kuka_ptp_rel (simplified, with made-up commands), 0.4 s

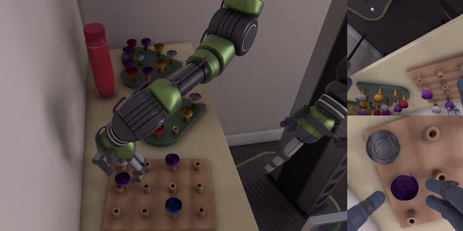R joints -24 27 66 -37 -76 -113, 639 -47 85, 0 0 -100, -77 64 0, 49, tips 0 -34 145, 12 33 146, -12 33 146. L joints -28 -42 143 -25 -62 -109, 298 119 165, 21 -37 -91, 86 50 0, 126, tips 0 75 145, 12 -74 147, -12 -74 147. Torso joints 681. Base. Camera 746 409 744, -34 -61 -71, -87 49 0

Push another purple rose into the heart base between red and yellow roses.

R: PTP_REL {A1 0.11, A2 0.20, A3 -3.27, A4 -0.47, A5 2.53, A6 1.82}
R: GRIP(27.7)
R: SET_thumb({thumb_x 0.0, thumb_y 11.3, thumb_z 0.1})
R: SET_index({index_x 0.0, index_y -11.6, index_z 0.1})
R: SET_middle({middle_x 0.0, middle_y -11.1, middle_z 0.1})
L: PTP_REL {A1 -0.05, A2 0.01, A3 0.00, A4 -0.03, A5 -0.03, A6 0.04}
